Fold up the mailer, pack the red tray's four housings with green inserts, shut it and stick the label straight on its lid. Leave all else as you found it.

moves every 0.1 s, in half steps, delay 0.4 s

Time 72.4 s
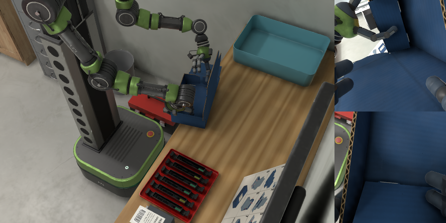C554 R498868517519593533598483491080t500451645i512548647m488548646e423792510 L524850558490525404548586517083t500550645i512450647m488450647e439798612

R470514487482444487500i500495500m500491500
R462516481479416481500i500495500m500490500 Lt500521496
R464516478481396475500t500499500i500491500m500488500
R486516478484388474500i500488500m500488500 Lt500522495
R508514478486388471500i500488500m500502500
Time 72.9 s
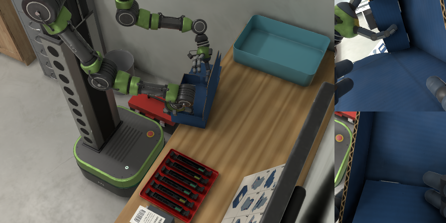C554 R497868517518593532598481498079t500450645i512545647m488548647e423792510 L524850558490525404548586517084t500551645i512450647m488450647e439798612

R520512485487402469500i500488500
R522510489487416466500t500510500i500497499m500495499
R521506495489428463500t500524498i500490497m500482498
R519506496489436463500t500529496i500486496m500477497
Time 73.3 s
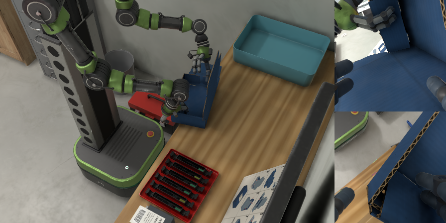C554 R493870514515594531581471551071t500450645i512535647m488541647e416794513 L524849558490525404548586517085t500552646i512450647m488450647e439798612

R514506497487454474500t500532492i500479494m500476495
R509508494485474487500i500481494m500482495
R505508493482490497500t500511497
R503508492484498501500t500509497i500487495m500491497
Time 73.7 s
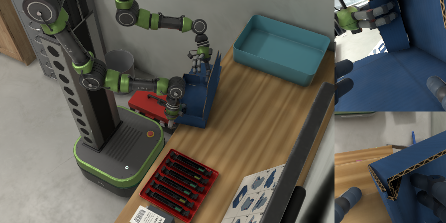C554 R496872512517593532543464583051t500464645i512529646m488534646e411796514 L524849558490525404548586517084t500552646i512450647m488450647e439798612

R503506495488500504500t500511497i500485495m500489497
Rt500522489i500472490m500477492
Rt500522490i500472490m500477492
Rt500522489m500478492
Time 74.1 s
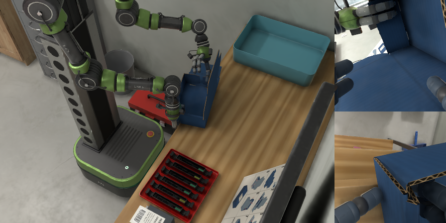C554 R497873511519594527527468591016t500484640i512517643m488518643e407797515 L524849558490525404548586517085t500552646i512450647m488450647e439798612

Rt500522489i500476490m500480493
Rt500523488i500476489m500480492
Rt500524487i500475488m500480491
Rt500525486m500480490
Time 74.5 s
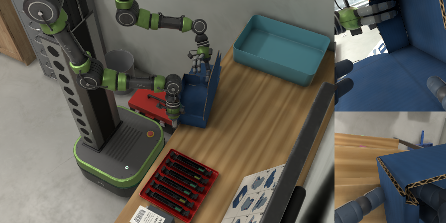C554 R497873511518596523527472592006t500488639i512510643m488511642e408796515 L524849558490525404548586517085t500552646i512450647m488450647e439798612

hold
hold
hold
hold
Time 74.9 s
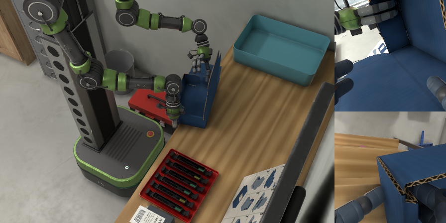C554 R497873511518596523527472592004t500488640i512508644m488510644e408796515 L524849557490525404548586517085t500552646i512450647m488450647e439798612

R504504501i500476487m500480490
R507506500
hold
hold
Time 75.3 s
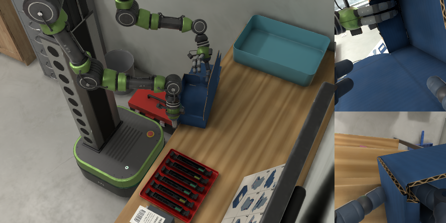C554 R497873510518596523527472592003t500489640i512508644m488509643e408796515 L524849557490525404548586517085t500552646i512450647m488450647e439798612

hold
L497512498
L497500498
L498484499t500520495
L499474494495502511500t500504499i500504500m500504500
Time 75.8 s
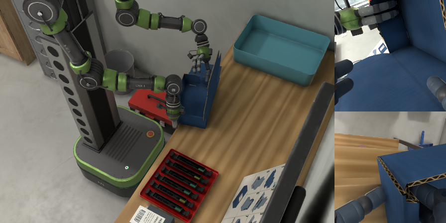C554 R497873510518596523527472592002t500489640i512507644m488509643e408796515 L524849557490525404549586517085t500552646i512450647m488450647e439798612

L495476455501500523500t500494501
R501502503 L489482410509500536500t500481503i500508500m500508500
R495502507500504500500 L482490371519500542500t500483502i500505500m500505500
R490502510500510500500 L479496354528500541500t500486501i500508500m500508500
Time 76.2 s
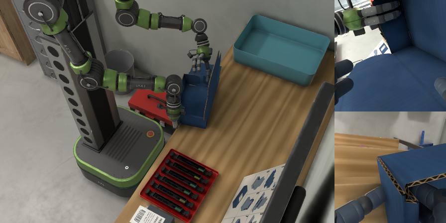C554 R497873510518596523527472592002t500489640i512507644m488509643e408796515 L524848557489525404547586517096t500563643i512450647m488450647e438798612

R485502519500518500500 L473500350530500533500t500488500i500511500m500511500
R481502524500524500500 L467500351533500526500t500488500i500512500m500512500
R478504528500528500500 L457500358532500517500t500488500i500512500m500512500
R480504530500528500500 L450500365529500510500t500490500i500505500m500505500
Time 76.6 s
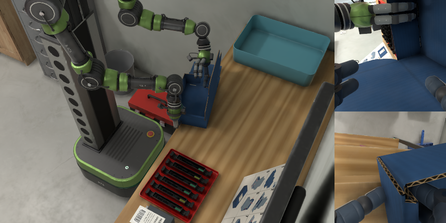C554 R498873511518596523528472592002t500489640i512507644m488509643e408797515 L522845544484528405531592522074t500548645i512456647m488457647e442799612

R482502526500526500500 L449502384524502507500t500495500i500505500m500504500
R484502523500522500500 L454502405522504508500t500496499i500504499m500503499
L467500428517504507500t500488497i500512498m500511498
R493502510 L476500447515502506500t500494499i500504499m500504499
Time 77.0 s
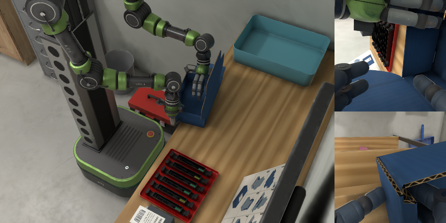C554 R496873514521596521539472588002t500489640i512507644m488509644e407797516 L517846521479541411518591538048t500534646i512469647m488469647e450798608

L485498465t500501501i500498501m500499501
Li500495501
hold
Li500498500
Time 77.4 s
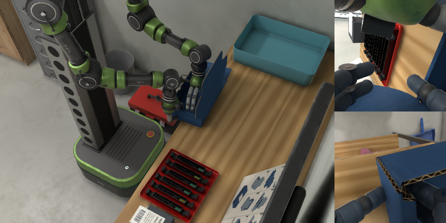C554 R494874517523596518548473583002t500489640i512507644m488509644e405797517 L510847506476551417516586548032t500525644i512476646m488475646e455797602

Lm500499500
hold
hold
hold
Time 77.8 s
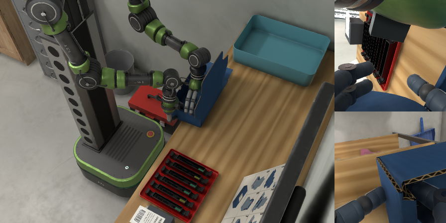C554 R494874518523596518549472583002t500489640i512507644m488509644e405797517 L509847503476553419515585551039t500529646i512472647m488473647e457796599

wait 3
Rt500524487i500475486
hold
hold
L505510503500496500500
L509522504500492500500
L509530504
L505532503
L501530503
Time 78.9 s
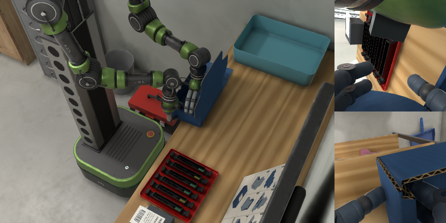C554 R494874518523596518549472583002t500488640i512507644m488509644e405797517 L509847503476553419515585551040t500529646i512472647m488472647e457796599

L499530502
L496530502t500503500
L496528502t500507501
L496528499t500511502
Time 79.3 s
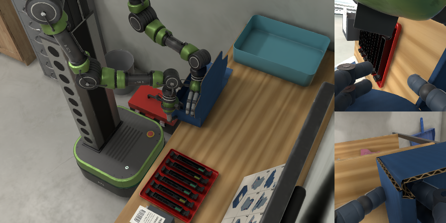C554 R494874518523596518549472583002t500488640i512507644m488509644e405797517 L510850503478553418513585551039t500529646i512472647m488472647e457796599

Rt500519491i500481490m500485493 L496528499t500516504
Rt500507497i500493497m500495498 Lt500520505
Rt500499500i500501500m500501500 Lt500525506
Rt500499500i500501500m500501500 Lt500529506
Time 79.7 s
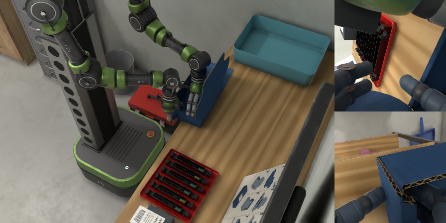C554 R494873518523596518549473583002t500488640i512507644m488509644e405797517 L511853504479553418514585551029t500518642i512472647m488472647e457796598

Rt500496503i500499500m500500501 Lt500531506
Rt500511497i500487495m500488496 L496520499t500534505
Rt500524488i500478489m500478490 Lt500536505
Rt500529482i500476486m500476487 L496522499499500502500t500538504
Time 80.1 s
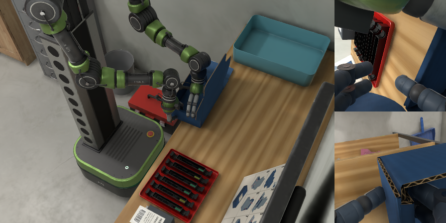C554 R494873517523596518549473583004t500488640i512508645m488510644e405797517 L511854504479554418514584552025t500514641i512472647m488472647e458796598

Rt500529482i500475486m500476487 Lt500540504
Rt500528483 Lt500541503
Rt500527484 L494526498t500542502
hold
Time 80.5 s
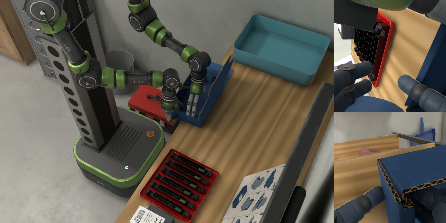C554 R493874518523596518549473583004t500487642i512507645m488509644e405797517 L511854504479554418514584552028t500518642i512472647m488472647e458796598

Lt500541501
hold
hold
hold
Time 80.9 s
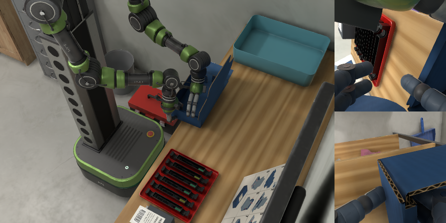C554 R493874518523596518549473583002t500488641i512507645m488509645e405797517 L511853504480554418514584552032t500521644i512472647m488472647e458796598

hold
hold
Rt500514493i500487494m500487494
Rt500501500i500499500m500499500
Rt500499500i500501500m500501500
Rt500498500i500503500m500503500
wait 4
Rt500492504i500498501m500498501
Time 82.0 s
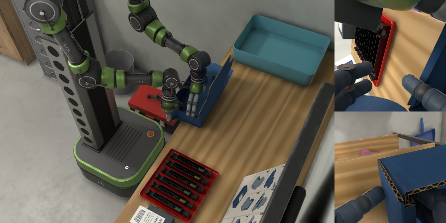C554 R493874518523596518549473583008t500485642i512510646m488511645e405797517 L511853504480554418514584552033t500522644i512472647m488472647e458796598

hold
Ri500497501m500498501
Ri500496500m500497500
Ri500495500m500496500
Ri500499500m500496500
Rt500505499i500497498m500498499
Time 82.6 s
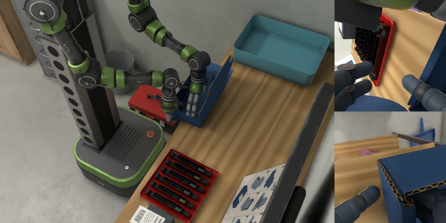C554 R493874518523596518549473583014t500479645i512509646m488511646e405797517 L511853504480554418514584552033t500522644i512472647m488472647e458796598

Rt500517494i500488494m500489495
Rt500529486i500478488m500480489
Rt500532480i500472483m500473484
Rt500528482
Rt500528483i500471483m500472484
hold
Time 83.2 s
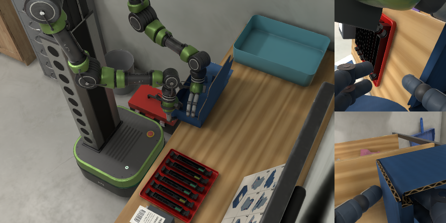C554 R493874518523596518549472583005t500485643i512506646m488508646e405797517 L511853504480554418514584552033t500522644i512472647m488472647e458796598

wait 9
Rt500515493i500484492m500485493 L496530499
R503500499t500501500i500499500m500499500 L496530499499502502500
R503500502t500499500i500501500m500501500
R505500503t500498500i500503500m500503500 L496528499
R505502503t500497499i500504499m500504499 L495518497
Rt500493501i500511500m500511500 L493504495
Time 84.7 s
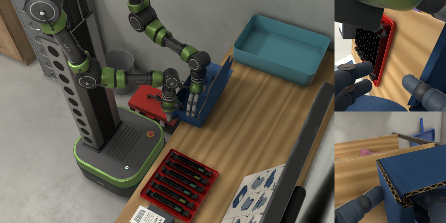C554 R493874518523596518549472583003t500486642i512505646m488507646e405797517 L511853504480554418514584552033t500522644i512472647m488472647e458796598

Rt500489502i500514501m500512501 L493492493
Rt500488503i500512501 L492484494
Rt500495502 L492474497
Rt500501501 L493468500t500525499
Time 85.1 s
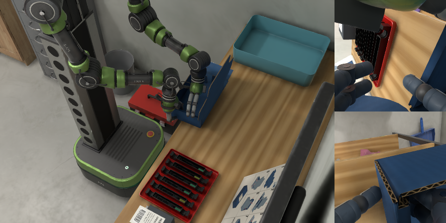C554 R493873518523596518549473583011t500482643i512509646m488510646e406797517 L511853503479554418514584552035t500524644i512472647m488472647e458796598

Rt500506500 L495474504499502502500t500518499
Lt500508499
Lt500497500
Lt500490501
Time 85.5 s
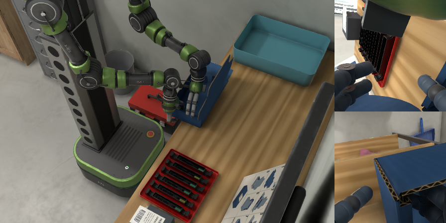C554 R494874518523596518549472583033t500471645i512521647m488521647e406797517 L510849502479554418514584552055t500544647i512472647m488472647e457796598

Lt500479500
Lt500478499
Lt500483499
Lt500491499
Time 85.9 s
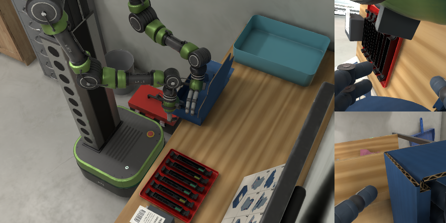C554 R494874519523596518549473583028t500477645i512522647m488521647e406797517 L510846502478553418514585551065t500554646i512472647m488472647e457796598

R497498501
R494498501 Lt500498500
Lt500499500
hold
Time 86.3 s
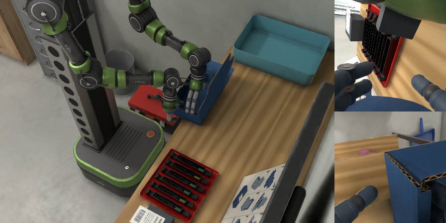C554 R494874518523596518549473583028t500477645i512522647m488521647e406797517 L510846502478553418514585551043t500532646i512472647m488472647e457796598

hold
hold
R509460504485496494500t500498500i500502500m500502500 L522500542500508493500t500503500i500497500m500497500
R519420508467492487500t500496500i500504500m500505500 L544500584500514483500t500504500i500496500m500496500
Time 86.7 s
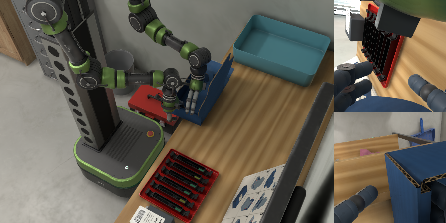C554 R494874519523596518549472583028t500477645i512522647m488522647e405797517 L510846502478553418514585551040t500529646i512472647m488472647e457796598

R531384512451490490500 L563500619500520476500t500507500i500493500m500493500
R540378520445494499500t500497500i500504500 L568500634502522472500t500503500i500497500m500497500
R555412548462498498500t500497500i500504500m500503500 L571500637503522471500t500508500i500491500m500491500
R567462575487502494500t500496500i500504500m500504500 L571500637506522467500t500503500i500496500m500496500
R568520584514520490500t500496500i500504500m500504500 L571500637507520466500t500510500i500489500m500489500
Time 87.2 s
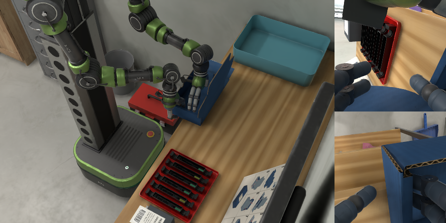C554 R495867519526596510546479586032t500475645i512524647m488524647e404797517 L514846509477554419520584550045t500532646i512469647m488469647e457797600

R565556574535540488500 L569498635509520465500t500503500i500497500m500497500
R560568554552556492500 L569496635513520463500t500511500i500490500m500490500
R556562529558564497500 L566498636515516464500t500504500i500497500m500497500
R544552504562558499500 L555514631503498482500t500509500i500491500m500491500
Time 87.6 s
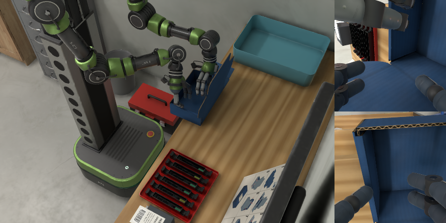C554 R504855526527596492545494589041t500471645i512529647m488528647e412795522 L526846530476559423539579548058t500538646i512463647m488463647e455797605

R532544486556546500500 L542536622487476505500
R516538484539528500500 L518554597468454532500
R507532490 L496556565458444544500
R501532496 L469542517461458539500
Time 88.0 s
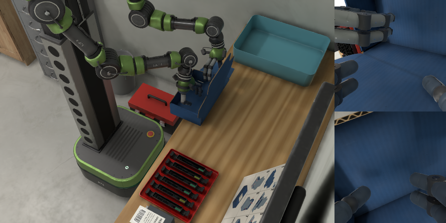C554 R513864534531595505564475573044t500469645i512531647m488530647e424791524 L536846549480566428556568547074t500546646i512455647m488455647e455798608

R497530498 L449522475471478524500
R496522499 L448506442482498512500
Rt500498501 L458500427485506507500
Rt500496502 L479500425487510505500
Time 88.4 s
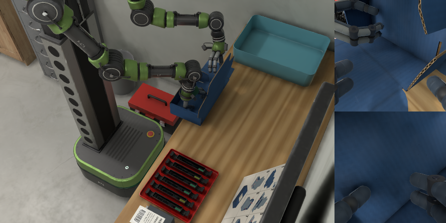C554 R518871533534591522576459550045t500469645i512531647m488530647e429789520 L541854566489552416536581546085t500552646i512450647m488450647e455798611

L498502428488510504500
Rt500493503 L515504433490508500500
Rt500491503 L524504441494506501500
Rt500490503 L522502457
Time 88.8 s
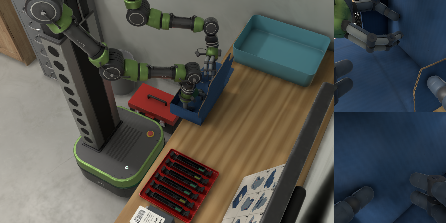C554 R517873532534592522577460550040t500473644i512531647m488530647e430789520 L534855558489542410528589537085t500552646i512450647m488450647e451798611

Rt500490503 L511500481
Rt500489503 L492498519503498499500
Rt500489503 L476496556504494498500
R499514502t500488503 L478496582509490497500t500499500
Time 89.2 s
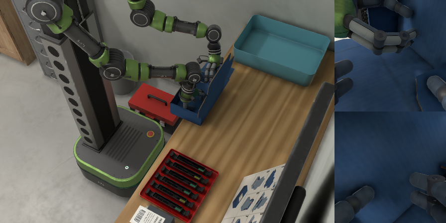C554 R517873532533592521577460550041t500473644i512531647m488530647e431788520 L535856548484537408528591532085t500552646i512450647m488450647e456797609

Rt500488503 L492494592512490496500t500499500
Rt500487503 L520492591514490497500
Rt500487503 L541494592514492497500t500497500i500503500m500503500
Rt500487503 L545506600518502498500t500494500i500505500m500504500
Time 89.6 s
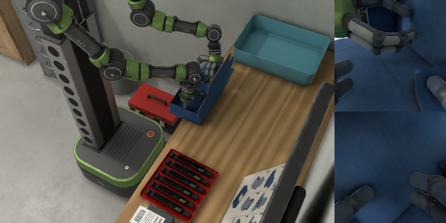C554 R518872532533592521577460550042t500472645i512531647m488530647e431788520 L534855551485538409528590533085t500552646i512450647m488450647e456797609

Rt500486503 L537520611524512500500t500498500i500503500m500502500
L528532621530520502500t500496500i500505500m500504500
L522536627532522503500t500496500i500505500m500504500
Rt500486502 L519536630534524504500
